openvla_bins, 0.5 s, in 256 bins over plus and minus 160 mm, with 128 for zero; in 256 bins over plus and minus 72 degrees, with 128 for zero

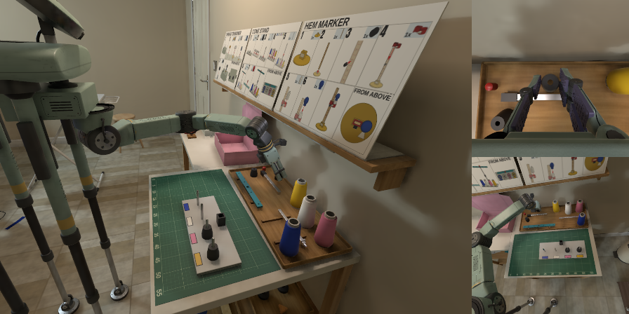R 186 70 1002, 44 73 52, 30 43 -85, 33. Base. Camera 549, 4 -90 -43

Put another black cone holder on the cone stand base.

60 127 69 130 131 129 2 128 128 128
